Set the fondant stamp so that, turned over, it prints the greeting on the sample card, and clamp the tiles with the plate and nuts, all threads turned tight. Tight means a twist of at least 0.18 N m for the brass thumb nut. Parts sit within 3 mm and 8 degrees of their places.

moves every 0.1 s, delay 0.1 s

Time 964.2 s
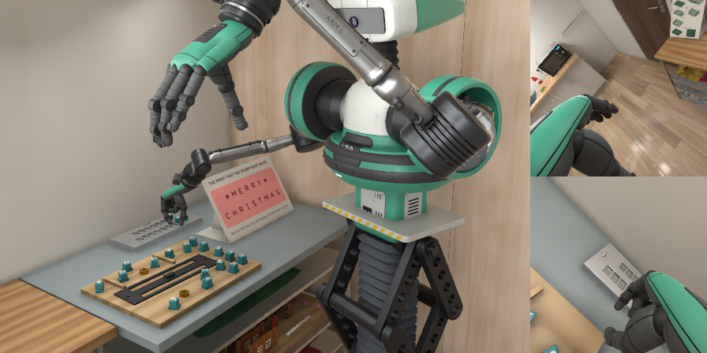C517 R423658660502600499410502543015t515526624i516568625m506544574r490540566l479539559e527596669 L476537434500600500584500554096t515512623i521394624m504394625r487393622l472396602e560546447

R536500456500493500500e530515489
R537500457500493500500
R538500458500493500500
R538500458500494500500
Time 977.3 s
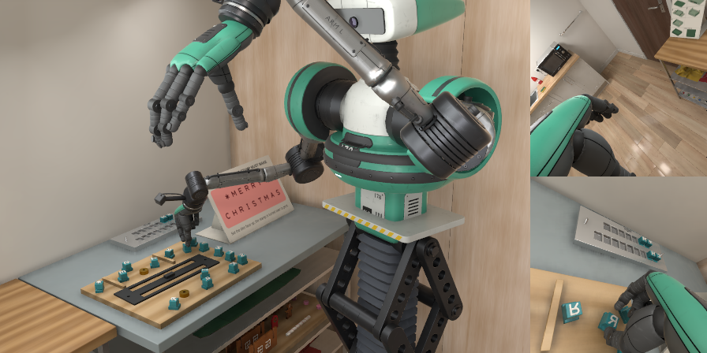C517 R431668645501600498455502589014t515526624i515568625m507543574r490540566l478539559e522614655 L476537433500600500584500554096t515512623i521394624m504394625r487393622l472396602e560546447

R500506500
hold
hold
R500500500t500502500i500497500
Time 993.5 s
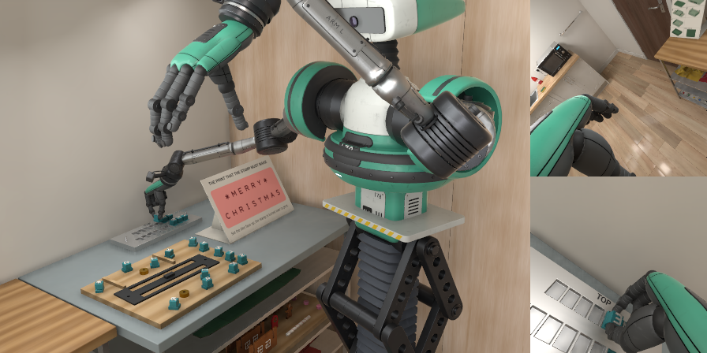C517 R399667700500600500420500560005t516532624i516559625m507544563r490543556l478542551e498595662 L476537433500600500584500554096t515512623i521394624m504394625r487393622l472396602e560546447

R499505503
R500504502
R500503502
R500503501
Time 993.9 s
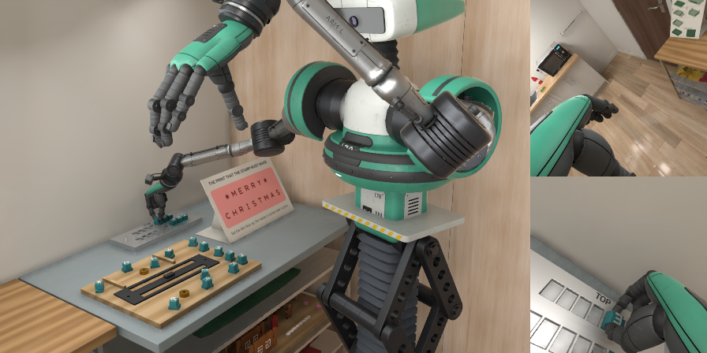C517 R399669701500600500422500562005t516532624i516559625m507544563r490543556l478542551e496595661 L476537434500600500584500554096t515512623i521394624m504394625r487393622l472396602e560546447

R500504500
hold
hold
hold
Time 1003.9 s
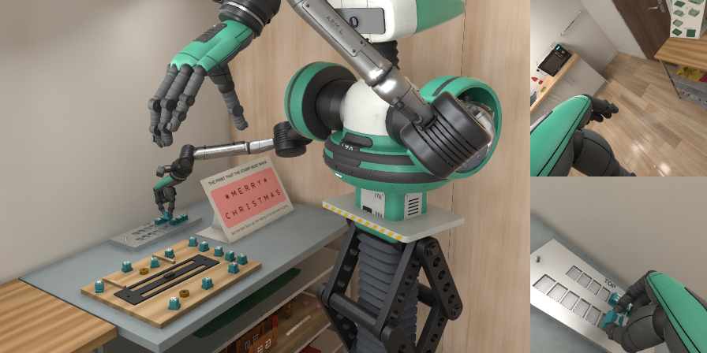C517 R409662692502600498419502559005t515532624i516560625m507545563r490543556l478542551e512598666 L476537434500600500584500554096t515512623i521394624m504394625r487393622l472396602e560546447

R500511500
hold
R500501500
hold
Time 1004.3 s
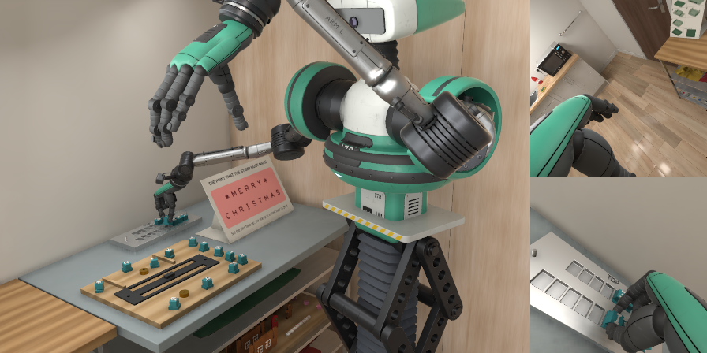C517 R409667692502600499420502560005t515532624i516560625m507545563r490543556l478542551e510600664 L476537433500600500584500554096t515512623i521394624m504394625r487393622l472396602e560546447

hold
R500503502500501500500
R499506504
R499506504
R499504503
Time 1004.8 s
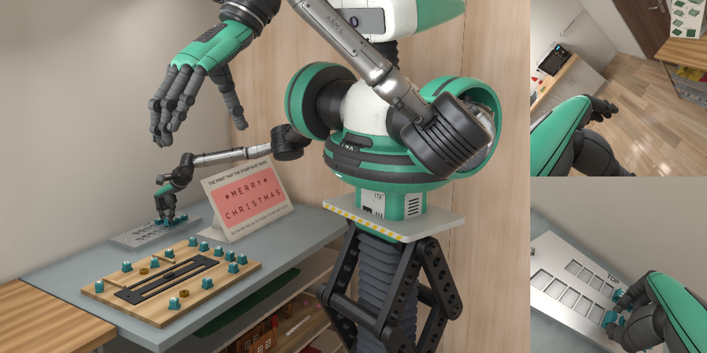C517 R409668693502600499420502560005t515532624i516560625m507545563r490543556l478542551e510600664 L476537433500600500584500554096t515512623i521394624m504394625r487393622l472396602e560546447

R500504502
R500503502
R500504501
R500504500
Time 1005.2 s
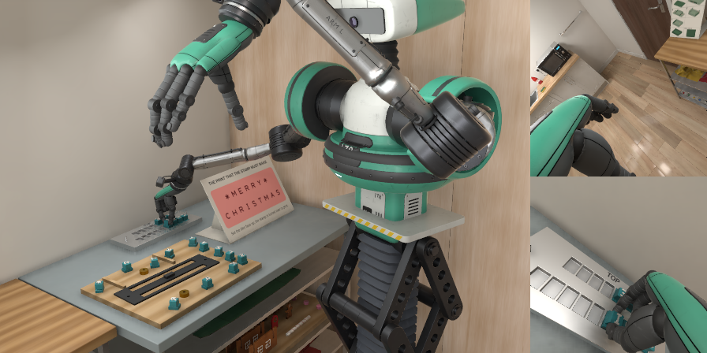C517 R409670694502600499420502560005t515532624i516560625m507545563r490543556l478542551e509600664 L476537434500600500584500554096t515512623i521394624m504394625r487393622l472396602e560546447

R500503499
hold
hold
hold
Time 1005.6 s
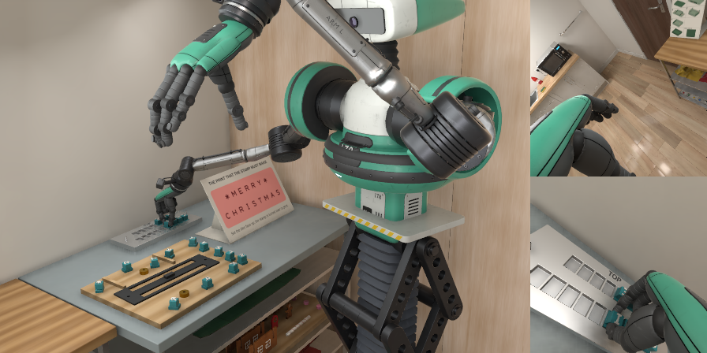C517 R409671694502600499420502560005t515532624i516560625m507545563r490543556l478542551e508601663 L476537433500600500584500554096t515512623i521394624m504394625r487393622l472396602e560546447

hold
R500501500
Rt502513496i502488496
R500501500t501504499i501496499
Rt500499500i500501500
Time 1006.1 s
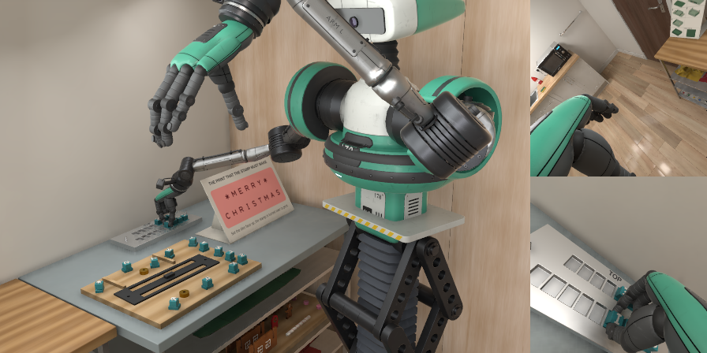C517 R409672694502600499420502560005t515532624i516560625m507545563r490543556l478542551e508601663 L476537433500600500584500554096t515512623i521394624m504394625r487393622l472396602e560546447

Rt500499500i500501500
Rt500498500i500501500
Rt500498500i500502500
Rt500495500i500505500m500500502r500499501l500499501
Rt500496500i499505500r500500503l500500503
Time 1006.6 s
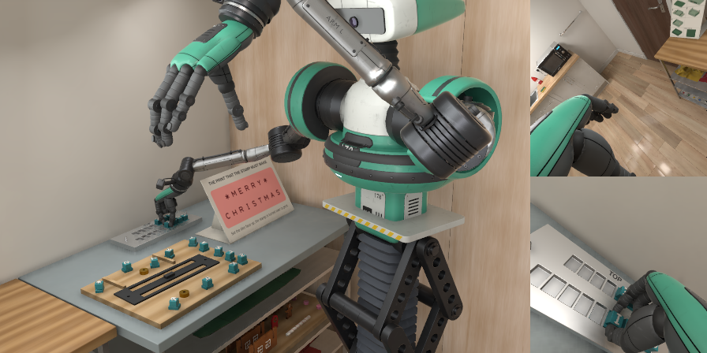C517 R409672694502600499420502560009t515529624i516562626m507545563r490543556l478542551e508601663 L476537433500600500584500554096t515512623i521394624m504394625r487393622l472396602e560546447

Rm500499507r500499504l500499504
Rm500499505r500497505l501498506
Rr500498506l501498504
Rm499500502l500500502
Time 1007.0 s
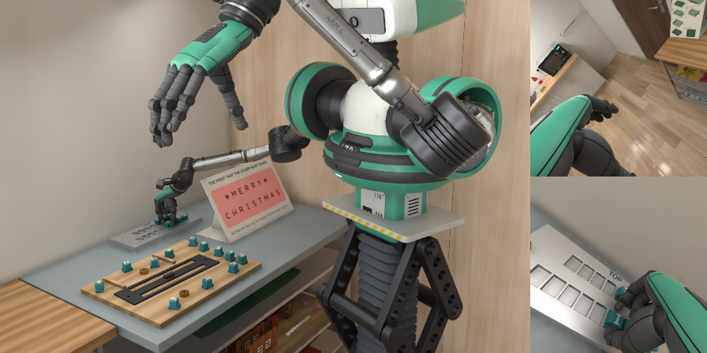C517 R409672694502600499420502560015t515526624i515568626m507544568r490541560l478541556e508601663 L476537433500600500584500554096t515512623i521394624m504394625r487393622l472396602e560546447

Rm499500502r500500502l500500502
Rm500500502r500500502
Rm500500502
Rm500500502l501499501
R500493500m500500502e502495504
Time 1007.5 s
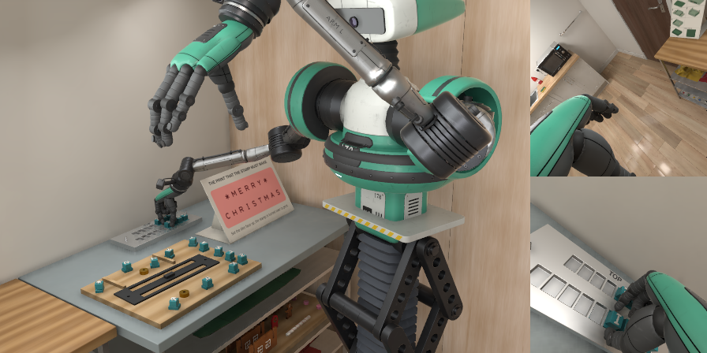C517 R409672694502600499420502560015t515526624i515568626m506544571r490540566l478540559e508601663 L476537433500600500584500554096t515512623i521394624m504394625r487393622l472396602e560546447

R500480500m500500502
R502471493500499500500m500500502
R506471480500497500500
R509479465500496500500
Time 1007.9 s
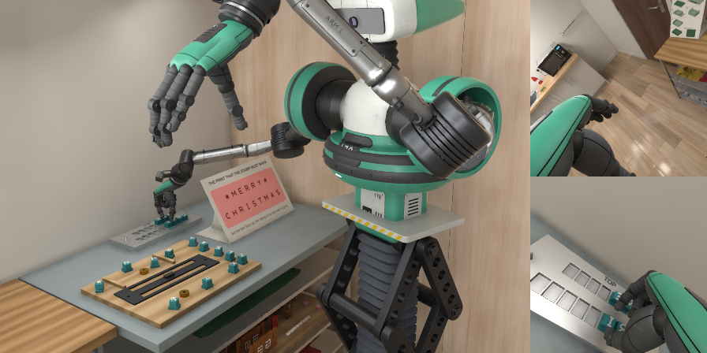C517 R409664692501600499420502560015t515526624i515568626m506543574r490540566l479539560e510598665 L476537434500600500584500554096t515512623i521394624m504394625r487393622l472396602e560546447

R512487452500495500500
R513493444500494500500e516505500
R514497442500494500500e513505499
R514499442499494499500e509506498
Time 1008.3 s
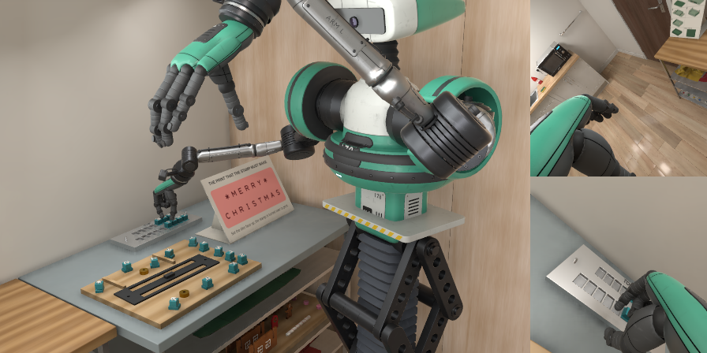C517 R413659673500600500416500554015t515526624i515568626m506543574r490540566l479539560e518600666 L476537433500600500584500554096t515512623i521394624m504394625r487393622l472396602e560546447

R514500442499494499500e506507496
R514500441499494500500e503507496
R513499441500494500500e500506495
R514500442500494500500e496507494
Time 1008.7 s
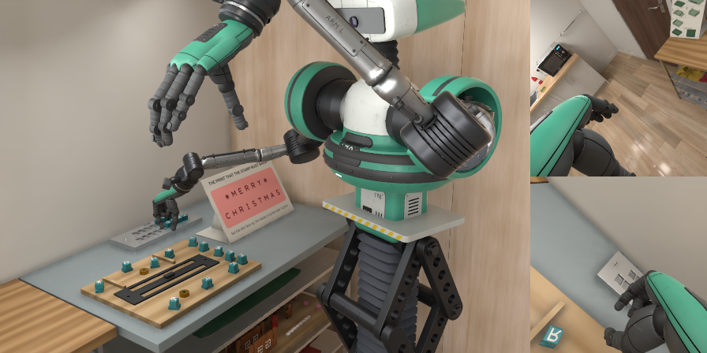C517 R418658649500600500412500547015t515526624i515568626m506543574r490540566l479539560e521602665 L476537434500600500584500554096t515512623i521394624m504394625r487393622l472396602e560546447

R513499442500494500500e494507493
R514500442499495500500e491508492
R514499442499495500500
R514499443500494499500
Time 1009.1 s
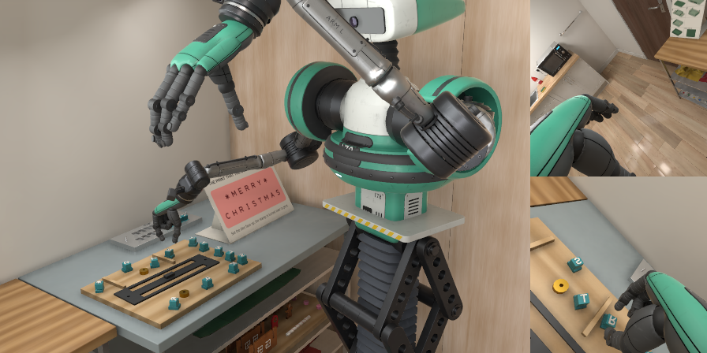C517 R423658626500600500409500540015t515526624i515568626m506543574r490540566l479539560e519605662 L476537433500600500584500554096t515512623i521394624m504394625r487393622l472396602e560546447

R513498443500494499500
R513498442500494500500
R514499442499494500500e483513480
R514499442499494500500
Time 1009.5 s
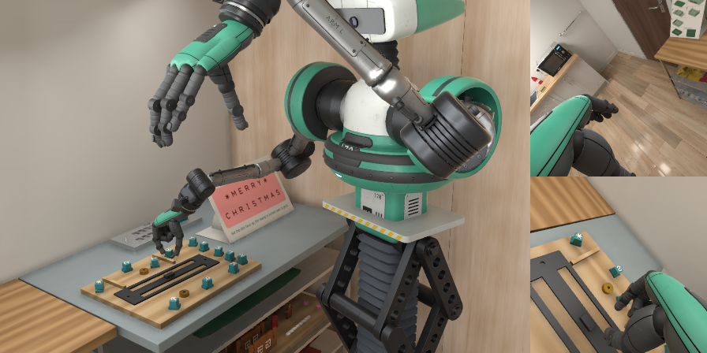C517 R427658603500600501406500533015t515526624i515568626m506543574r490540566l479539560e513610656 L476537434500600500584500554096t515512623i521394624m504394625r487393622l472396602e560546447

R514499442500494500500
R514500443500494500500
R513501445499494500500
R512503451499495500500
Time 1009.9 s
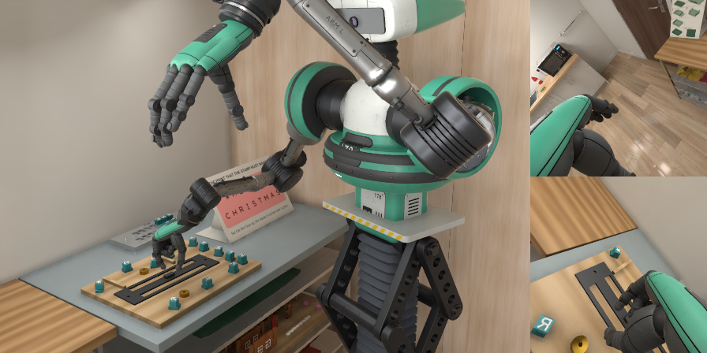C517 R432658580500600501403500525015t515526624i515568626m506543574r490540566l479539560e506617645 L476537433500600500584500554096t515512623i521394624m504394625r487393622l472396602e560546447

R510505459499496500500
R508508470500496500500
R505512479e497504488
R503511488500498500500
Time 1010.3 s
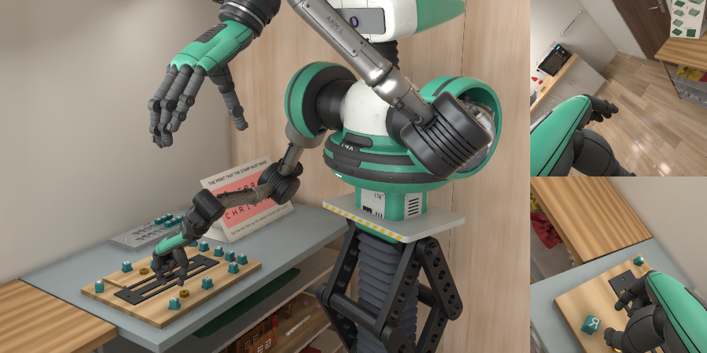C517 R435661564500600500402500520015t515526624i515568626m506543574r490540566l479539560e503622634 L476537433500600500584500554096t515512623i521394624m504394625r487393622l472396602e560546447

R502507495
hold
hold
hold
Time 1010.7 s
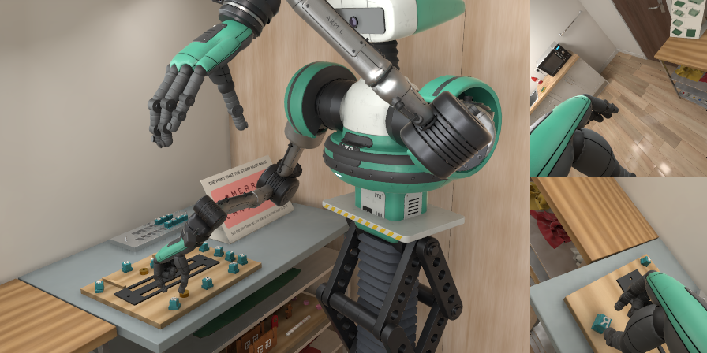C517 R436663562500600500402500519015t515526624i515568626m506543574r490540566l479539560e502622632 L476537433500600500584500554096t515512623i521394624m504394625r487393622l472396602e560546447

R500508498
R501516496
R501519496
R501515498
R500509500
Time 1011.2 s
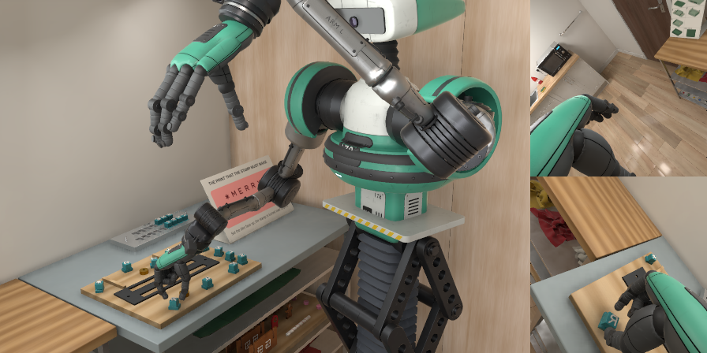C517 R436668561500600500402500519015t515526624i515568626m506543574r490540566l479539560e503623631 L476537433500600500584500554096t515512623i521394624m504394625r487393622l472396602e560546447

hold
hold
Rt500503500i500496500
Rt500505500i500494500
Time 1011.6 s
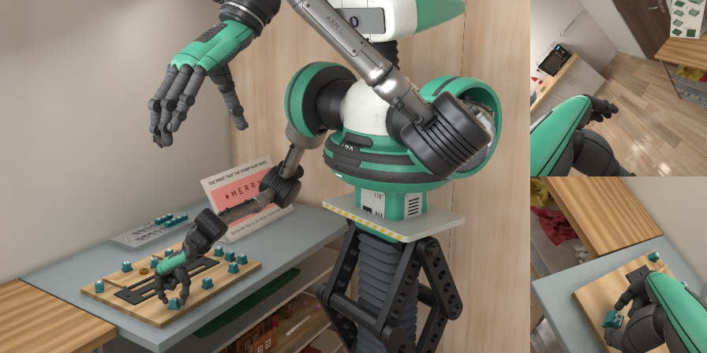C517 R436670561500600500402500519015t515526624i515568626m506543574r490540566l479539560e504624631 L476537433500600500584500554096t515512623i521394624m504394625r487393622l472396602e560546447

Ri501494500
Rt500504500i501494500
Rt500504500i501494500
Rt500500499i500498500
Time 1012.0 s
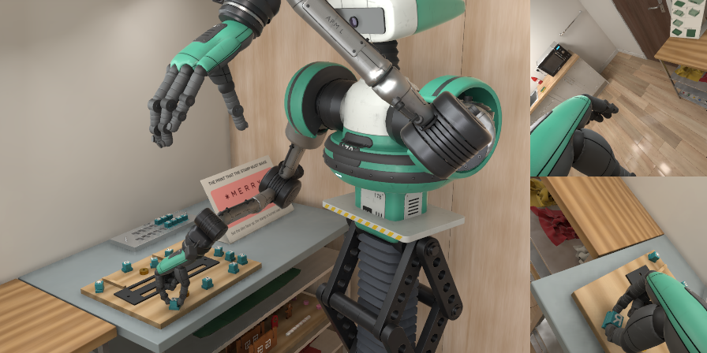C517 R436670561500600500402500519007t515530624i516561626m506544574r490540566l479539560e504624631 L476537433500600500584500554096t515512623i521394624m504394625r487393622l472396602e560546447

Rt501506498i501492497m500500499r500500499l500500499
Rt501513496i502487495m500500497r500500497l500500497
Rt502518495i503484494l501500497
Rm500500497r500500497
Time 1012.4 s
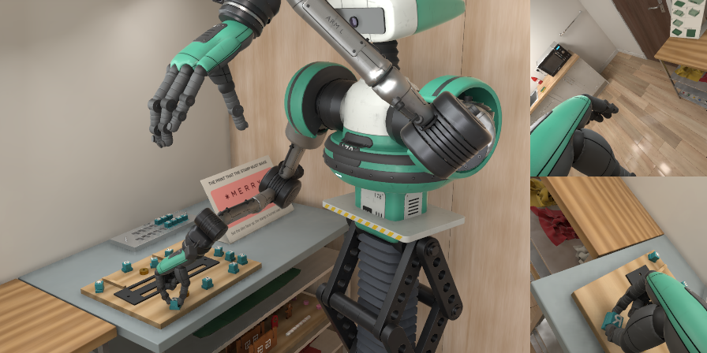C517 R436670561500600500402500519006t515531624i516559625m506544572r490540564l479539558e504624631 L476537433500600500584500554096t515512623i521394624m504394625r487393622l472396602e560546447

Rm500500497r500500497l501501497
Ri502484494m500500497
Rm500500497r500500497l500500498
Rm500500497r500500497l500500498
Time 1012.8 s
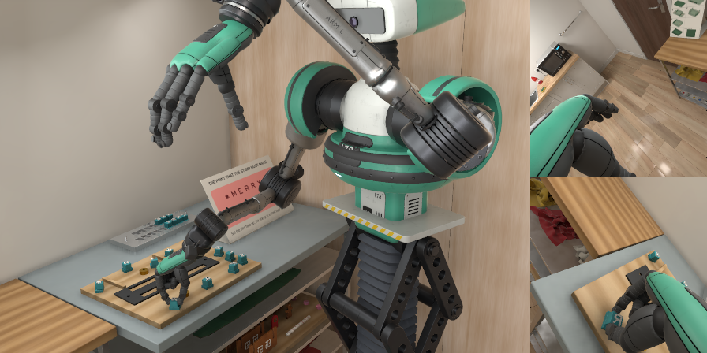C517 R436670561500600500402500519005t515531624i517559625m507544569r490540561l479540555e504624631 L476537433500600500584500554096t515512623i521394624m504394625r487393622l472396602e560546447

R500493500
R500480500m500500497r500501498l500501498
R498471506500501500500
R494469517500503500500
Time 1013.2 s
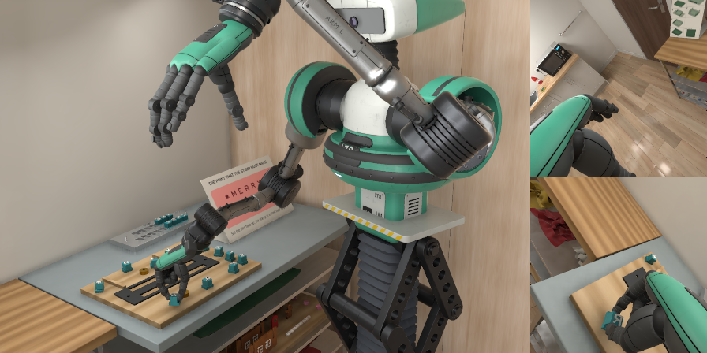C517 R436666561500600500402500519005t515531624i517559625m507544565r490541558l479540552e503623631 L476537433500600500584500554096t515512623i521394624m504394625r487393622l472396602e560546447

R489476532500504500500m500501498r499501499l500501499
R485484545500505500500e501485531
R483492553500505500500e504483536
R481496555500505500500r500501499e507482535
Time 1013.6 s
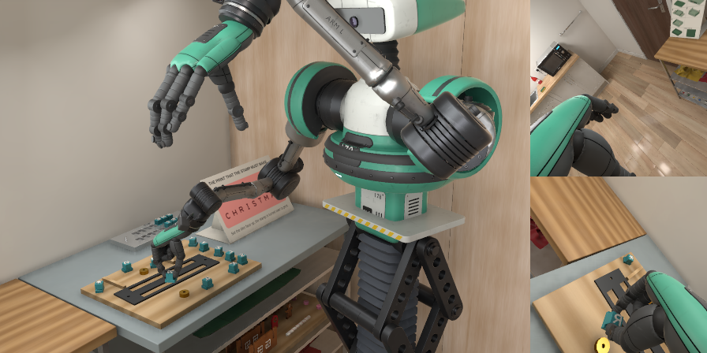C517 R432657575500600500403500524005t515531624i517559625m507545563r490542557l478541551e503620638 L476537433500600500584500554096t515512623i521394624m504394625r487393622l472396602e560546447

R481499555500505500500e509483531
R481499554500506500500e510483528
R482500555501506500500
R482500555501505500500
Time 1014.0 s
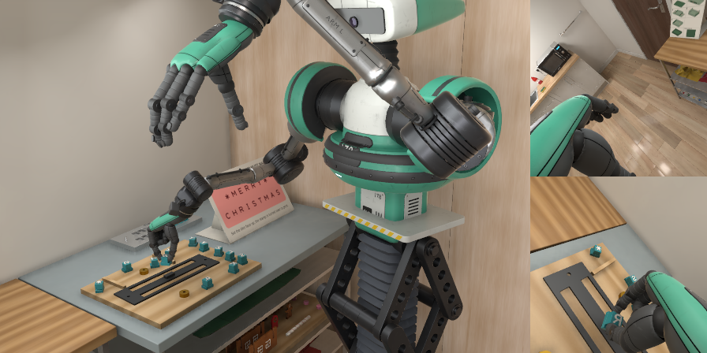C517 R425656597500600499405500531005t515531624i517559625m507545563r490542556l478541551e507613651 L476537434500600500584500554096t515512623i521394624m504394625r487393622l472396602e560546447

R482500555500505500500
R482499555500505500500
R482499555500506500500
R481499555501506500500e506489511
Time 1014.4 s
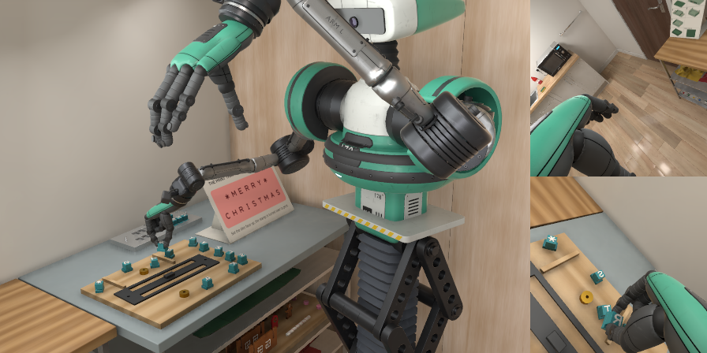C517 R418656619500600499407501537005t515531624i517559625m507545563r490542556l478541551e512608659 L476537433500600500584500554096t515512623i521394624m504394625r487393622l472396602e560546447

R481500555501506501500e504490510
R482500555501505501500e502491508
R482500555500505500500e500493506
R482499554500505500500t503517494r500501499e497493505
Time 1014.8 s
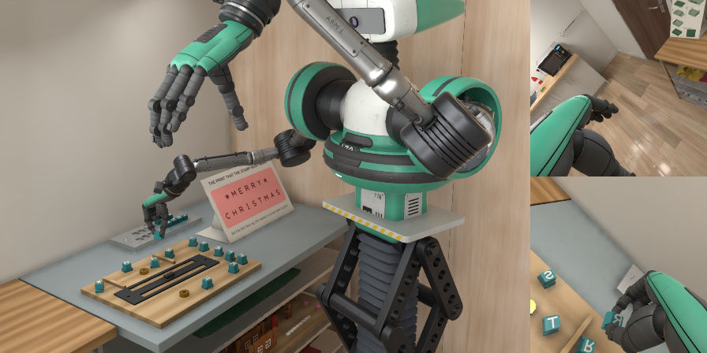C517 R412656642500600500410500544005t515531624i517559625m507545563r490542556l478541551e514604662 L476537433500600500584500554096t515512623i521394624m504394625r487393622l472396602e560546447

R482499554500505500500e494493504
R482500554501505500500e492492503
R481499555501506501500e488491502
R482499555501506501500
